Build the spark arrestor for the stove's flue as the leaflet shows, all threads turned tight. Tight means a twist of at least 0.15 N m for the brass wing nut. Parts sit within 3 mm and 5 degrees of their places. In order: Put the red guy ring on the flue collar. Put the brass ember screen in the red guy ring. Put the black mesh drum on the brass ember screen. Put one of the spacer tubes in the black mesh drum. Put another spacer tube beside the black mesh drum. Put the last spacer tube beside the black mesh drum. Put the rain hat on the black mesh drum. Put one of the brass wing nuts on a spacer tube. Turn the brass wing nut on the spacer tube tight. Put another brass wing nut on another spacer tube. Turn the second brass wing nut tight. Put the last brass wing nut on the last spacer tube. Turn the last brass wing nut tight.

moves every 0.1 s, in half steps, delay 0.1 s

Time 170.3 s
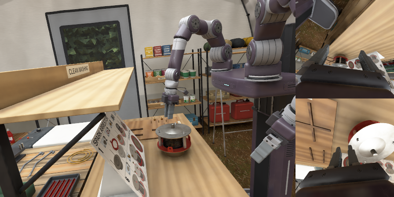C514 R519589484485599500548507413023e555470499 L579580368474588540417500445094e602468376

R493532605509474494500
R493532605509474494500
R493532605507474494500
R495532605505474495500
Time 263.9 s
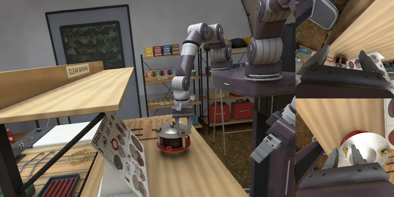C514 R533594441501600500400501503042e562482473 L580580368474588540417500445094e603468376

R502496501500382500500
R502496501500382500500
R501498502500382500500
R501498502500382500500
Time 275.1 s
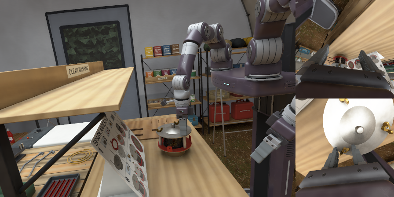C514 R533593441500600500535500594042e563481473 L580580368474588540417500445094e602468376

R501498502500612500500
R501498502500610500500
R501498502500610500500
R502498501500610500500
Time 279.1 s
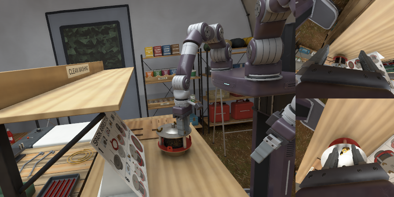C514 R533593441501600500444501417042e563482473 L580580368474588540417500445094e602468376

R501498502500382500500
R501498502500382500500
R501498504500382500500
R503498503500380500500
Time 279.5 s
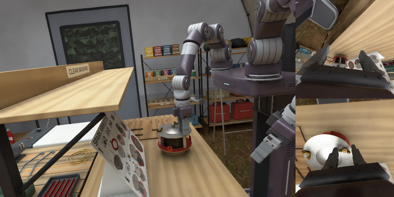C514 R533593440500600501540500408042e563482473 L580580368474588540417500445094e602468376

R502498501500380500500
R502498501500382500500
R501498502500382500500
R501498502501382502500
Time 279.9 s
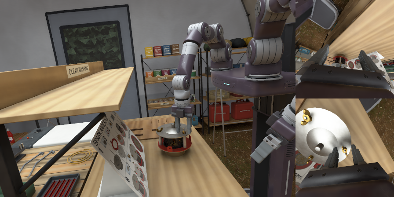C514 R533593441500600500593500463042e563482473 L580580368474588540417500445094e602468376

R501498502501380502500
R502498501500382500500
R502498501500380500500
R501498502500380500500
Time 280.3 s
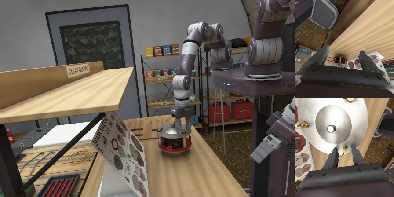C514 R533593440500600500581500559042e563481473 L580580368474588540417500445094e602468376

R501498502500382500500
R501498502500382500500
R502498501500380500500
R502498501500382500500
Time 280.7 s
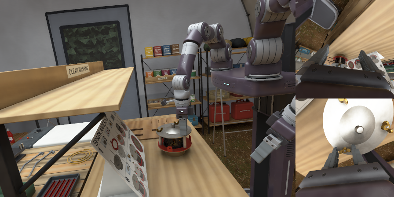C514 R533593440500600500505500600042e563482473 L580580368474588540417500445094e602468376

R502498501498390501500
R501498502498430501500
hold
R503498503500496500500
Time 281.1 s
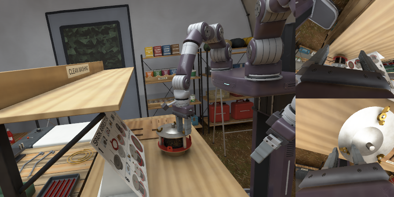C514 R533593440500600499444501583042e563481473 L580580368474588540417500445094e602468376

hold
hold
R501498502500502500460
R501498502500500500460
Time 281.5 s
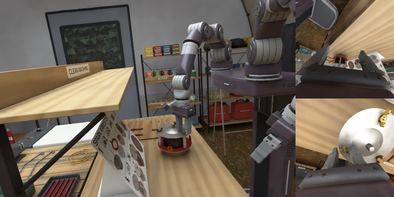C514 R533593441500600500444501583042e563481473 L580580368474588540417500445094e602468376

R501498502500500500460
hold
R502498501500508500500
R502498501500550500500
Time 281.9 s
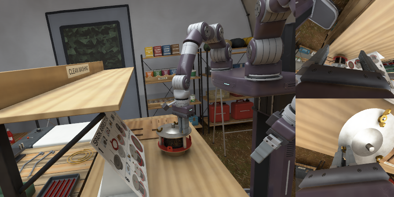C514 R533592440500600500444500583013e563481473 L580580368474588540417500445094e602468376

R501498502500594500500
R501498502500616500500
R501498502500620500500
R501498502500618500500
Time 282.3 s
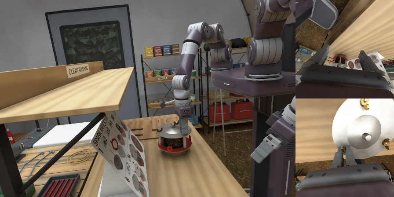C514 R533592441500600500499500600013e563481473 L580580368474588540417500445094e602468376

R501498502500620500500
R501498502500620500500
R502500501500620500500
R502500501500618500500
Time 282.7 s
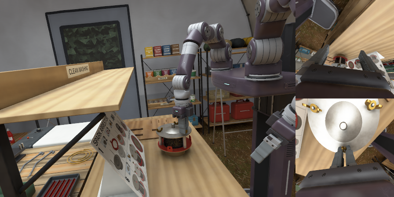C514 R533593441500600500585500553013e563481473 L580580368474588540417500445094e603468376

R501500502500618500500
R501500502500620500500
R501500502500620500500
R501500502500618500500
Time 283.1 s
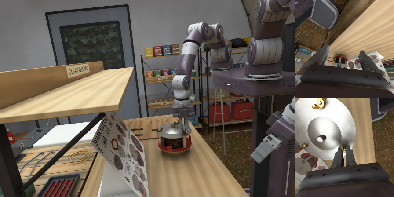C514 R533593441500600501594500467013e563482473 L580580368474588540417500445094e602468376

R501500502500620500500
R501500502500620500500
R501500502500620500500
R501500502500618500500
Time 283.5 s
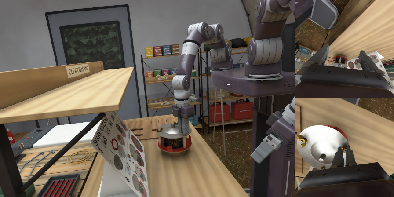C514 R533593441500600501533500406013e563482473 L580580368474588540417500445094e602468376

R501500502500618500500
R501500502500620500500
R501500502500622500500
R501500502500620500500
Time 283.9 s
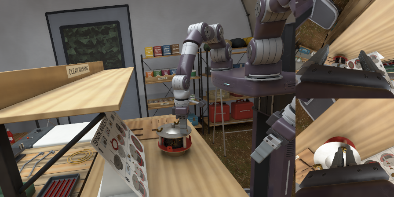C514 R533593440501600500447501415013e563482473 L580580368474588540417500445094e602468376

R501500502500620500500
R501500502500618500500
R501500502500620500500
R501500502500618500500
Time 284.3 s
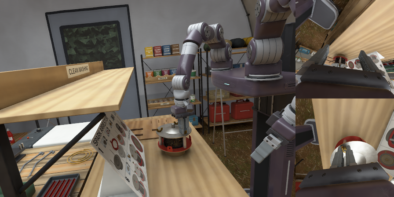C514 R533593440501600500401501489013e563482473 L580580368474588540417500445094e602468376

R501500502500610500500
R502500501500570500500
R502500501500526500529
R502500501500500500500
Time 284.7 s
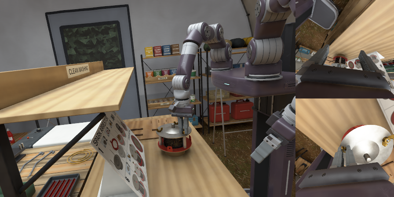C514 R533593440500600500414500551013e563482473 L580580368474588540417500445094e602468376

R502500501500484500500
R501498502500444500500
R501498504500404500500
R501498504500384500500
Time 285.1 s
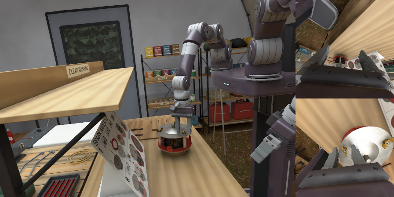C514 R533593440501600500403500524042e563482473 L580580368474588540417500445094e602468376

R502498501500380500500
R502498501500382500500
R502498501500382500500
R501498502500380500500
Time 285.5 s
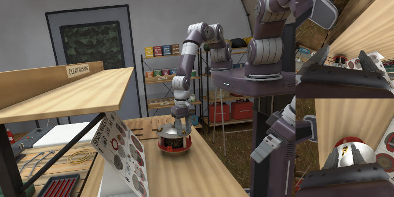C514 R533593441500600500420501440042e563482473 L580580368474588540417500445094e602468376

R501498502500380500500
R501498502500382500500
R502498501500382500500
R502498501500382500500
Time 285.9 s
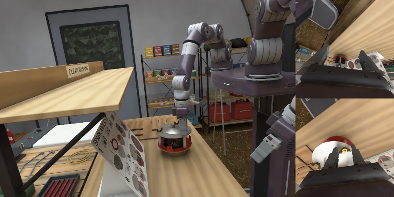C514 R533593440500600501497501400042e563482473 L580580368474588540417500445094e602468376

R501498504500382500500
R501498504500380500500
R501498502500380500500
R502498501500382500500
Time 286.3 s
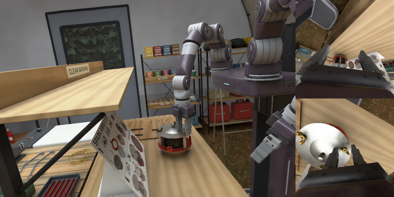C514 R533593441500600500576500435042e563482473 L580580368474588540417500445094e602468376

R502498501500382500500
R502498501501382502500
R501498502501382502500
R501498502500380500500
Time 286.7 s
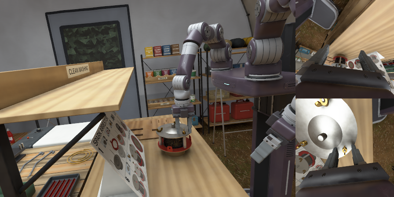C514 R533593440499600500598501518042e563481473 L580580368474588540417500445094e602468376

R501500502500380500500
R502498501500382500500
R503498503500382500500
R501498502501382502500
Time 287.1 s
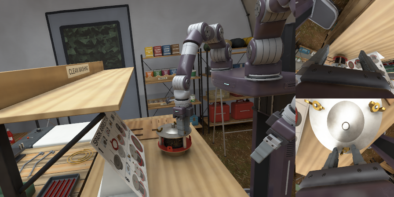C514 R533593440500600500557500582042e563482473 L580580368474588540417500445094e602468376

R501498502501380502500
R502498501500380500500
R502498501500390500500
R501498502500432500500
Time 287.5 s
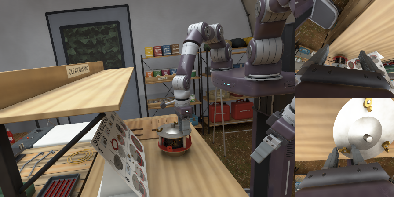C514 R533593440500600500462500592042e563482473 L580580368474588540417500445094e602468376

R501498502500476500500
hold
R502498501498500501500
hold
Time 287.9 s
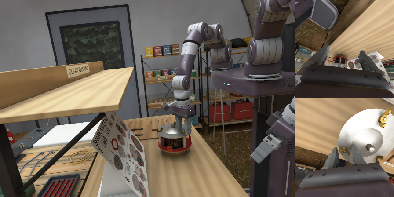C514 R533593440500600500444500583042e563481473 L580580368474588540417500445094e602468376

hold
R503498503500500500460
R501498504500500500460
R501500502500500500463
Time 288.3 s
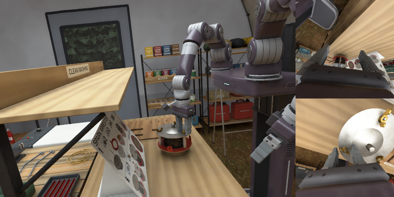C514 R533593440500600499443500582022e563481473 L580580368474588540417500445094e602468376

hold
R501500502500508500500
R501500502500546500500
R501500502500584500500
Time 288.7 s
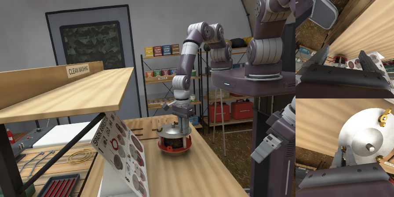C514 R533593440500600500449500586013e563481473 L580580368474588540417500445094e603468376

R501500502500602500500
R501500502500608500500
R501500502500608500500
R501500502500606500500
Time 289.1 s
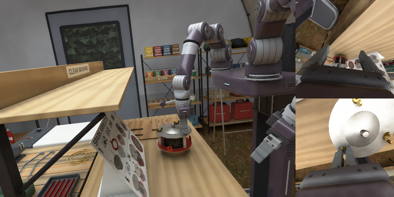C514 R533593440500600500513500599013e563481473 L580580368474588540417500445094e603468376

R501500502498606501500
R501500502498606501500
R501500504498608501500
R501500504500608500500
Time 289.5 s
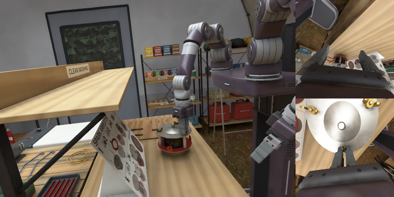C514 R533593440499600500586500551013e563482473 L580580368474588540417500445094e602468376

R501500504500608500500
R501500504500606500500
R501500504500608500500
R501500504498600501500
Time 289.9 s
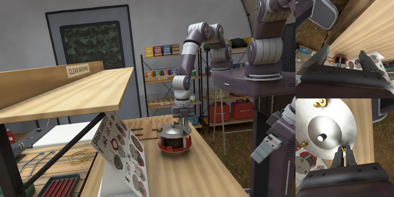C514 R533593440500600501596501473013e563482473 L580580368474588540417500445094e602468376

R501500504498564501500
hold
hold
hold
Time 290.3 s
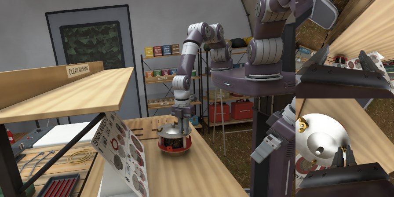C514 R533593440500600500579500439013e563482473 L580580368474588540417500445094e602468376

R503500503500516500500
R503500503500534500500
R503500503500540500500
R503500503500542500500
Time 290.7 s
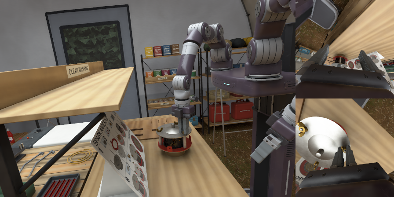C514 R533593440500600500568501427013e563482473 L579580368474588540417500445094e602468376

R503500503500542500500
R503500503500542500500
R503500503500542500500
R503500503500538500500
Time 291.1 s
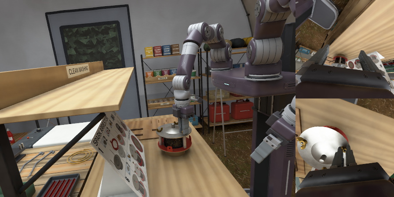C514 R533593440500600500545501411013e563482473 L579580368474588540417500445094e602468376

R503500503500524500500
hold
hold
R503500503500500500515
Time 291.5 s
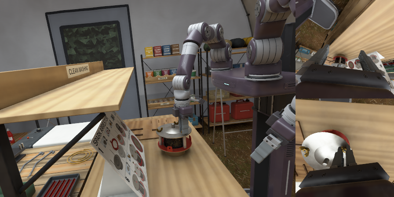C514 R533593440500600501528501404013e563482473 L579580368474588540417500445094e602468376

hold
hold
hold
R500494500
R501478502
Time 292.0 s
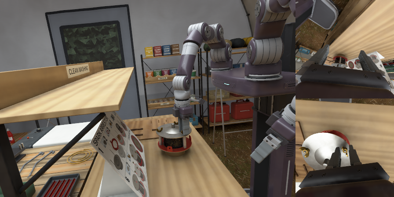C514 R533593441500600501528501404028e563482473 L580580368474588540417500445094e603468376

R505458509
R517448531
R529448554500500500532
R538458573
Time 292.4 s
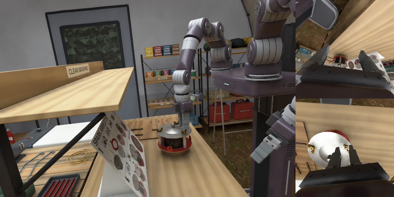C514 R535584445500600500528500404029e566471478 L579580368474588541417500445094e602468376

R543468584
R547472589
R546474587
R546474587
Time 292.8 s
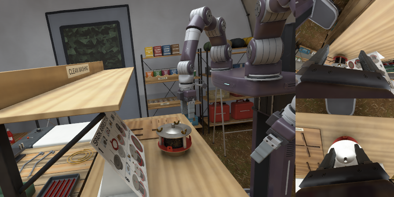C514 R544577462499600500528500404060e571459488 L580580368474588541417500445094e602468376

R547474589
R543476582
R538478573
R530484556
